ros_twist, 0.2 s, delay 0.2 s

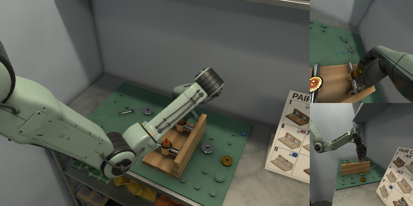R 620 -45 137, 0 0 -100, 50 87 0, 31, tips 19 30 149, 31 80 150, 8 81 149, -13 52 67. Base. Camera 7 -443 841, 56 49 -66, 64 -77 -3

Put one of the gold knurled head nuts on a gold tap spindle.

twist: {linear: {x: -0.001, y: 0.001, z: -0.016}, angular: {x: 0.00, y: 0.00, z: 0.00}}
gripper: {position: 0.017}
thumb: {thumb_x: 0.000, thumb_y: 0.000, thumb_z: 0.000}
index: {index_x: 0.000, index_y: 0.000, index_z: 0.000}
middle: {middle_x: 0.000, middle_y: 0.000, middle_z: 0.000}
ring: {ring_x: 0.000, ring_y: 0.000, ring_z: 0.000}
cmd_vel: {linear: {x: 0.000, y: 0.000}, angular: {z: 0.00}}
